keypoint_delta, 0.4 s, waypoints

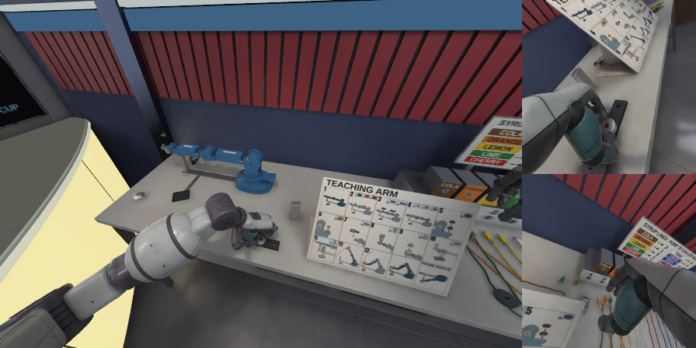R 663 370 317, 0 100 -1, 55 1 84, 54, tips 21 21 153, 30 95 154, 5 96 154. L -2 621 363, 0 100 0, -86 0 -50, 16, tips 24 -32 133, 26 -82 135, 9 -54 87. Base. Head 3 39. Camera 1482, 0 63 78, 100 0 0

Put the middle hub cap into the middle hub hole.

R500500500498500496503500503t500500500m500500500 L500492501510499510485499495t501489497i502511496m500500495 B500500500
